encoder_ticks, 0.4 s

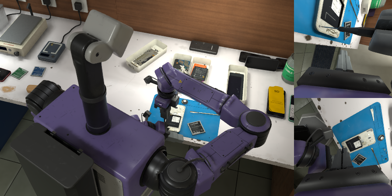R joints 89 23 88 110 55 107 -42, 394 -1 98, 0 0 -100, 100 9 0, 7. L joints 8 27 120 129 -16 58 93, 371 -87 33, 57 -67 -47, 23 -42 88, 0. Torso joints 615. Base. Camera -346 -445 1165, 54 39 -75, 58 -81 0
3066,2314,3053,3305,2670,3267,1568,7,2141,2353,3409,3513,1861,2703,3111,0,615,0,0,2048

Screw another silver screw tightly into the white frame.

3020,2313,3084,3304,2617,3306,1819,0,2140,2354,3409,3511,1862,2700,3112,0,617,0,0,2048
